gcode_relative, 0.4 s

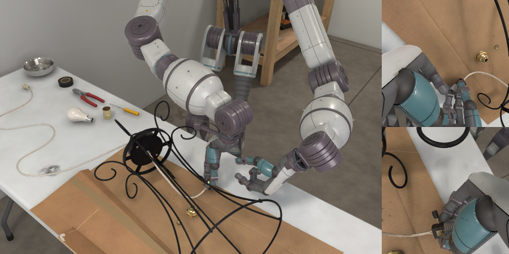R 722 199 789, 50 5 -87, -80 -36 -48, 19, tips 16 38 152, 31 76 154, 6 80 156. L 725 293 870, -24 -95 -18, -19 -13 97, 16, tips 21 -33 153, 23 -84 154, 9 -54 93. Camera 1541 467 1667, -73 -30 -61, -38 92 0

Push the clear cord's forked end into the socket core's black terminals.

T1 G91 G1 X0.3 Y0.1 Z-7.6 A0.2 B0.7 C0.0 S4.2
T2 G91 G1 X0.0 Y0.1 Z0.0 A0.0 B0.0 C0.0 S16.3
